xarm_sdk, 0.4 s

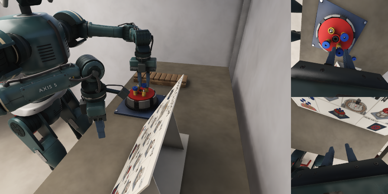R 448 -257 137, -1 0 -100, 49 -87 0, 35. L 488 80 134, 0 0 -100, 99 14 0, 23. Base. Camera 723 -650 531, -26 81 -52, 96 28 -3
right.set_servo_cartesian([448.0, -257.4, 137.2, -179.7, 0.5, 29.3])
right.set_gripper_position(270)
left.set_servo_cartesian([487.8, 79.5, 134.2, -180.0, 0.0, 98.3])
left.set_gripper_position(180)
base.move(0.0, 0.0, 0.0)

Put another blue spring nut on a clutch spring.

right.set_servo_cartesian([448.0, -257.3, 137.3, -179.8, 0.5, 29.3])
left.set_servo_cartesian([486.9, 79.4, 130.6, -179.9, -0.1, 98.7])
left.set_gripper_position(0)
